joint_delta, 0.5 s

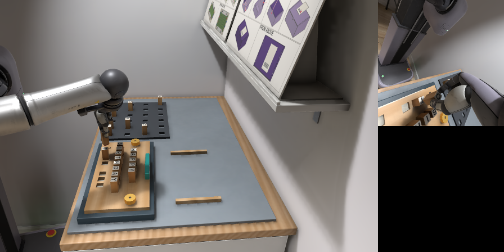R joints 121 81 67 102 -47 -92 -84, 380 -270 127, 1 1 -100, -28 96 0, 6, tips 12 25 105, 13 49 106, 5 38 53, -8 35 47. Torso joints 750. Base. Camera 389 -1061 552, 26 84 -47, 96 -28 3

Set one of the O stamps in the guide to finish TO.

R480405487416479296151494t502515495i502484494m500500500r500500500 B500500500
